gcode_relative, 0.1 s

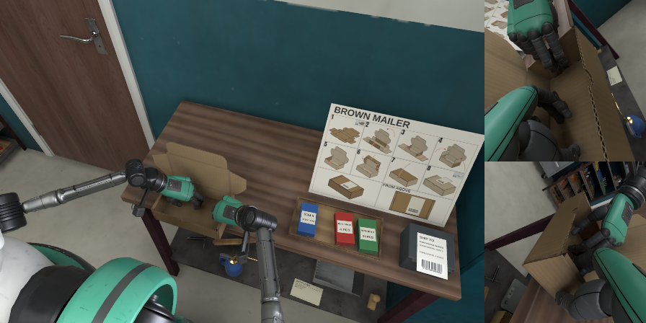R 447 -177 808, 42 8 -91, 0 100 9, 4, tips 16 45 123, 23 64 124, 6 64 124, -10 44 57, -22 42 51. L 455 -33 798, 18 2 -98, -27 96 -3, 37, tips 15 -23 124, 24 -76 125, 7 -76 126, -10 -40 66, -21 -39 59. Base. Camera -8 -387 1737, 58 21 -79, 33 -95 -1

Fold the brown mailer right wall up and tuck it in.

T1 G91 G1 X0.0 Y0.0 Z0.0 A0.0 B0.0 C0.0 S0.0
T1 M100 (index) -0.1 1.0 -0.2
T2 M100 (thumb) 0.0 2.4 0.9
